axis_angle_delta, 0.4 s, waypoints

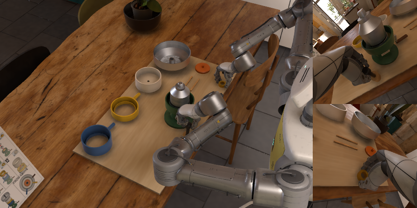R 372 -559 28, 0 0 -100, 77 -64 0, 34, tips 14 23 134, 26 73 136, 7 73 135, -11 44 71. L 475 -173 111, 0 0 -100, -97 26 0, 23, tips 15 -27 134, 26 -67 136, 7 -66 136, -11 -43 71. Base. Camera 314 924 1396, 18 -67 -72, -97 -25 -1

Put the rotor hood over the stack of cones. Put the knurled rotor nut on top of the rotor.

right position: -0.1 0.0 0.8; rotation: 0.32 0.57 0.76 0.4; gripper: 1.7; thumb: 0.2 2.4 -0.6; index: -0.1 -1.1 -0.3; middle: 0.0 -1.1 -0.4; ring: 0.0 0.0 -0.5
left position: 0.0 0.0 1.0; gripper: 0.6; thumb: 0.2 -1.7 -0.4; index: -0.1 0.8 -0.2; middle: 0.0 0.6 -0.3; ring: 0.0 0.0 -0.4
base: 0.0 0.0 0.0
